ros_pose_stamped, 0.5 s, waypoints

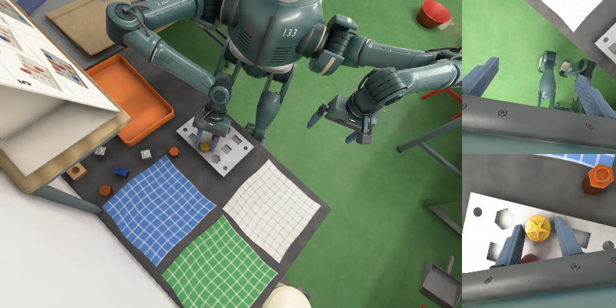R 457 -61 39, 49 2 -87, 4 -100 0, 44. L 356 270 237, 0 0 -100, 0 -100 0, 110. Base. Camera 769 13 800, -39 2 -92, -33 93 16
right_pose: {position: {x: 0.4569, y: -0.0614, z: 0.0395}, orientation: {x: -0.967, y: -0.018, z: -0.256, w: 0.003}}
right_gripper: {position: 0.0439}
left_pose: {position: {x: 0.3560, y: 0.2696, z: 0.2373}, orientation: {x: 1.000, y: 0.000, z: 0.000, w: 0.000}}
left_gripper: {position: 0.1100}
base: {forward: 0.0000, left: 0.0000, turn_left: 0.000}

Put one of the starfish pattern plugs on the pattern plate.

right_pose: {position: {x: 0.4570, y: -0.0609, z: 0.0531}, orientation: {x: -0.966, y: -0.018, z: -0.257, w: 0.006}}
right_gripper: {position: 0.0440}
left_pose: {position: {x: 0.3564, y: 0.2697, z: 0.2372}, orientation: {x: 1.000, y: 0.000, z: 0.000, w: 0.000}}
base: {forward: -0.0004, left: -0.0002, turn_left: 0.000}
